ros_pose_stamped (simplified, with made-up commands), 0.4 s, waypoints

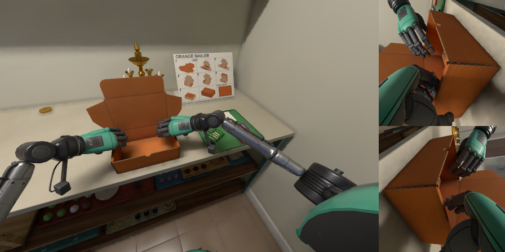R 562 -117 876, 66 11 -74, -1 99 13, 96, tips 15 -12 123, 21 106 124, 4 107 125, -13 107 121, -28 105 102. L 559 111 876, 65 -9 -76, 0 99 -12, 31, tips 15 -24 124, 21 -70 125, 4 -70 125, -12 -71 122, -28 -73 109. Base. Head -19 33. Camera 147 -29 1287, 70 -28 -66, -33 -94 5
right_pose: {position: {x: 0.5623, y: -0.1170, z: 0.8760}, orientation: {x: 0.018, y: 0.934, z: 0.064, w: 0.352}}
right_gripper: {position: 0.0960}
right_thumb: {thumb_x: 0.0149, thumb_y: -0.0121, thumb_z: 0.1228}
right_index: {index_x: 0.0214, index_y: 0.1055, index_z: 0.1243}
right_middle: {middle_x: 0.0040, middle_y: 0.1065, middle_z: 0.1252}
right_ring: {ring_x: -0.0128, ring_y: 0.1065, ring_z: 0.1213}
right_little: {little_x: -0.0281, little_y: 0.1046, little_z: 0.1021}
left_pose: {position: {x: 0.5586, y: 0.1112, z: 0.8760}, orientation: {x: -0.020, y: 0.937, z: -0.058, w: 0.343}}
left_gripper: {position: 0.0313}
left_thumb: {thumb_x: 0.0146, thumb_y: -0.0236, thumb_z: 0.1243}
left_index: {index_x: 0.0211, index_y: -0.0697, index_z: 0.1248}
left_middle: {middle_x: 0.0039, middle_y: -0.0699, middle_z: 0.1252}
left_ring: {ring_x: -0.0125, ring_y: -0.0706, ring_z: 0.1216}
left_little: {little_x: -0.0276, little_y: -0.0727, little_z: 0.1092}
base: {forward: 0.0000, left: 0.0000, turn_left: 0.000}
head: {pan: -0.338, tilt: 0.580}

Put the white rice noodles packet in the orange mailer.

right_pose: {position: {x: 0.5423, y: -0.1454, z: 0.9296}, orientation: {x: 0.056, y: 0.937, z: 0.062, w: 0.338}}
right_thumb: {thumb_x: 0.0149, thumb_y: -0.0122, thumb_z: 0.1228}
right_index: {index_x: 0.0213, index_y: 0.1055, index_z: 0.1243}
right_middle: {middle_x: 0.0041, middle_y: 0.1064, middle_z: 0.1249}
right_ring: {ring_x: -0.0127, ring_y: 0.1067, ring_z: 0.1212}
right_little: {little_x: -0.0282, little_y: 0.1048, little_z: 0.1022}
left_pose: {position: {x: 0.5446, y: 0.1186, z: 0.9307}, orientation: {x: -0.065, y: 0.974, z: -0.047, w: 0.212}}
left_gripper: {position: 0.0310}
left_thumb: {thumb_x: 0.0146, thumb_y: -0.0230, thumb_z: 0.1243}
left_index: {index_x: 0.0211, index_y: -0.0698, index_z: 0.1248}
left_middle: {middle_x: 0.0040, middle_y: -0.0700, middle_z: 0.1251}
left_ring: {ring_x: -0.0125, ring_y: -0.0703, ring_z: 0.1216}
left_little: {little_x: -0.0279, little_y: -0.0732, little_z: 0.1091}
base: {forward: 0.0000, left: -0.0002, turn_left: 0.000}
